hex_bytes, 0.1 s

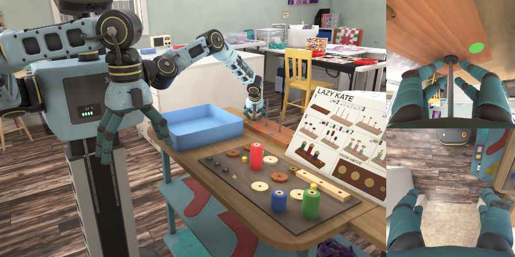R -128 254 557, 0 100 0, 85 0 53, 112, tips 19 -66 131, 19 66 131, -19 66 131, -19 -66 131. L 288 536 1487, 11 84 53, -98 0 19, 29, tips 18 24 131, 19 -21 131, -19 -15 129, -19 16 129. Base. Camera 1408, -2 37 93, 100 5 0

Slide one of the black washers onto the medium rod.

800800800800800800000800800800800800800800800800800800800800800800800800800ACE8007E580080080080080080080080080E804800800800
